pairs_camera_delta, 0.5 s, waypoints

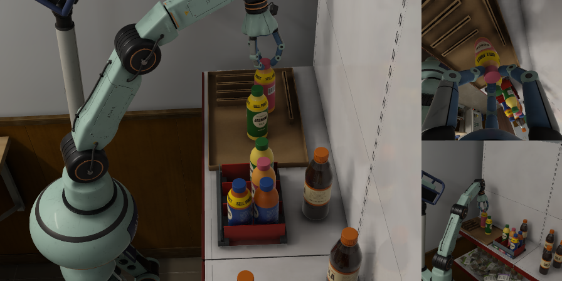R 146 -213 1629, 17 84 52, 47 40 -79, 26, tips 0 -22 146, 19 11 146, -16 9 146. Base. Camera 1199, -6 -71 -70

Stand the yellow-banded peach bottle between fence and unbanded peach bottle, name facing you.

position x=-62 y=-14 z=-50 rotation rx=-0.2 ry=-12.7 rz=-12.4 grip=-15 thumb thumb_x=+0 thumb_y=+25 thumb_z=-14 index index_x=-30 index_y=-18 index_z=-21 middle middle_x=+29 middle_y=-17 middle_z=-22 | base forward=+0 left=+0 turn_left=+0.0
